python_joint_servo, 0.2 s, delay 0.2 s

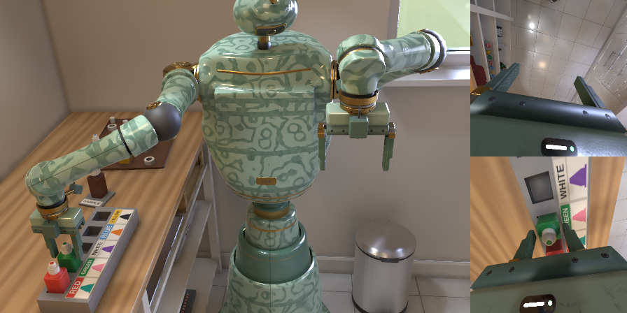R joints 102 -9 109 77 -73 -88 -39, 516 -461 971, 1 0 -100, 1 100 0, 53. L joints 131 29 -108 71 162 -124 83, 534 207 1240, 0 0 -100, 0 100 0, 110. Torso joints 352. Base. Camera 1401 110 1746, -86 -14 -49, -12 99 -6
right.servo_j([1.778, -0.156, 1.894, 1.335, -1.279, -1.541, -0.676])
right.gripper.move(0.053)
left.servo_j([2.279, 0.501, -1.883, 1.234, 2.821, -2.165, 1.448])
left.gripper.move(0.110)
torso.move(0.352)
base.move(0.000, 0.000, 0.000)

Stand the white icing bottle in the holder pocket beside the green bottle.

right.servo_j([1.926, -0.175, 1.853, 1.463, -1.341, -1.632, -0.712])
base.move(0.000, 0.000, 0.001)
